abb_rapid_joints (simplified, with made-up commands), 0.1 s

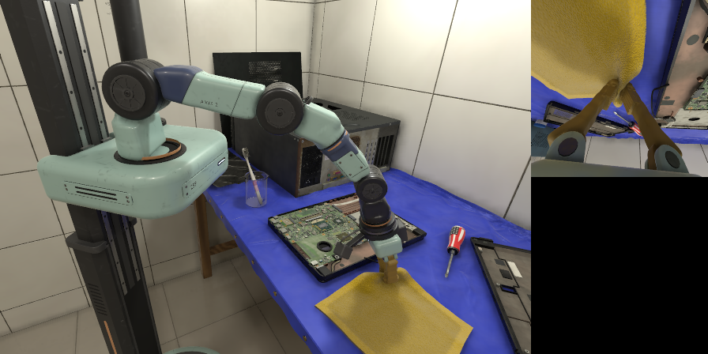R joints -14 89 48 5 23 -10, 500 119 798, 32 12 -94, -34 94 0, 4. Torso joints 800. Camera 386 -390 1235, -26 86 -44, 96 30 1
MoveAbsJ [-14.2,88.6,48.1,4.8,23.3,-9.9], v10, fine, tool0;
g_MoveTo 3.9;
Set_torso [799.5];

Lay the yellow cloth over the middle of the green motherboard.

MoveAbsJ [-17.7,76.8,66.4,8.2,17.2,-13.2], v800, fine, tool0;
g_MoveTo 1.6;
